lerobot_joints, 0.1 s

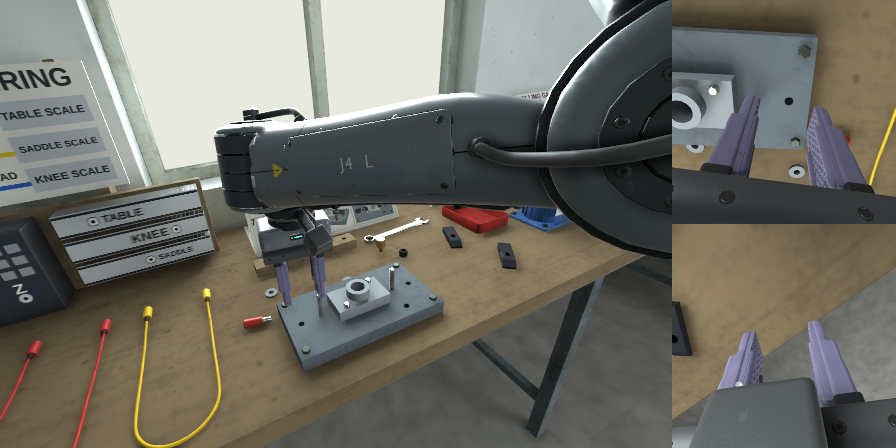R joints -36 -7 17 118 -27 -80 38, 202 -289 120, 0 1 -100, -48 -88 -1, 40. L joints -22 -4 29 107 -61 -82 24, 247 333 110, 0 0 -100, 13 99 0, 41. Torso joints 682. Base. Camera -128 425 414, 82 -34 -46, -42 -91 -7
{"right_j1.pos": -36.1, "right_j2.pos": -7.5, "right_j3.pos": 17.1, "right_j4.pos": 117.8, "right_j5.pos": -27.2, "right_j6.pos": -80.0, "right_j7.pos": 37.6, "right_grip.pos": 42, "left_j1.pos": -22.2, "left_j2.pos": -4.4, "left_j3.pos": 29.1, "left_j4.pos": 107.5, "left_j5.pos": -61.0, "left_j6.pos": -81.7, "left_j7.pos": 24.4, "left_grip.pos": 43, "t1.pos": 682.4, "forward.pos": 0.0, "left.pos": 0.0, "turn_left.pos": 0.0}

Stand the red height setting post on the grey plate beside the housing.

{"right_j1.pos": -36.1, "right_j2.pos": -7.5, "right_j3.pos": 17.1, "right_j4.pos": 117.8, "right_j5.pos": -27.2, "right_j6.pos": -80.0, "right_j7.pos": 37.6, "right_grip.pos": 42, "left_j1.pos": -21.6, "left_j2.pos": -4.0, "left_j3.pos": 29.4, "left_j4.pos": 106.9, "left_j5.pos": -62.1, "left_j6.pos": -81.6, "left_j7.pos": 23.1, "left_grip.pos": 43, "t1.pos": 682.4, "forward.pos": -0.1, "left.pos": 0.0, "turn_left.pos": 0.0}
